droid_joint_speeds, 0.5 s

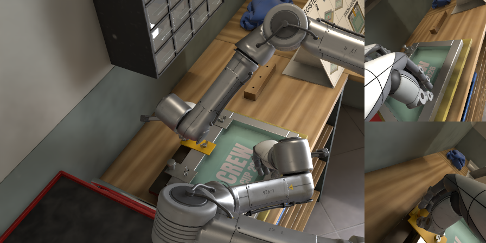R joints 104 27 -117 81 93 -83 146, 731 -137 899, 0 0 -100, 24 -97 0, 16, tips 16 32 134, 26 63 134, 7 66 135, -11 47 60. L joints 97 34 -105 138 34 -63 102, 436 -83 917, 0 0 -100, -75 67 0, 4, tips 17 -40 134, 25 -60 135, 7 -61 135, -11 -61 131. Torso joints 673. Base. Camera 222 631 1926, 38 -57 -73, -88 -45 -11

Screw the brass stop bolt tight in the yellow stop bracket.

[0.00, 0.00, 0.00, 0.00, 0.00, 0.00, 0.00, 0.76, -0.002, -0.027, 0.004, 0.000, 0.018, 0.003, 0.000, 0.019, 0.002, 0.000, 0.000, 0.002, 0.00, 0.00, 0.00, 0.00, 0.00, 0.00, 0.00, 0.96, 0.000, 0.000, 0.000, 0.000, 0.000, 0.000, 0.000, 0.000, 0.000, 0.000, 0.000, 0.000, 0.000, 0.000, 0.000, 0.000]
